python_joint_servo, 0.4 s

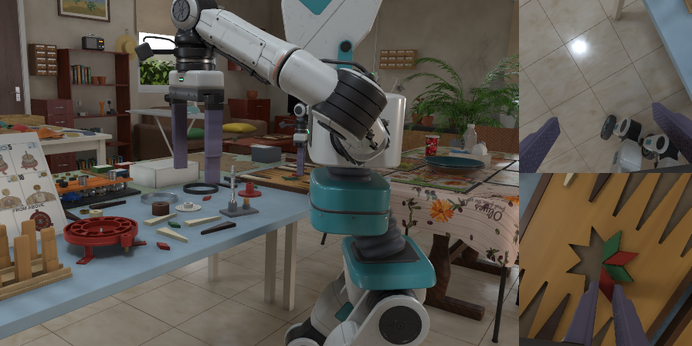R joints 88 119 -90 82 92 -88 -25, 143 -717 49, 0 0 -100, -21 -98 0, 20. L joints 144 74 -113 101 -69 116 -117, 360 420 271, 0 0 -100, 56 -83 0, 128. Torso joints 290. Base. Camera 201 1207 427, 6 -98 -20, -100 -6 3
right.servo_j([1.533, 2.085, -1.579, 1.438, 1.599, -1.530, -0.432])
right.gripper.move(0.020)
left.servo_j([2.520, 1.288, -1.979, 1.766, -1.209, 2.017, -2.034])
left.gripper.move(0.128)
torso.move(0.290)
base.move(0.000, 0.000, 0.000)

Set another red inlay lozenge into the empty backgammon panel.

right.servo_j([1.530, 2.077, -1.593, 1.430, 1.599, -1.522, -0.444])
right.gripper.move(0.012)
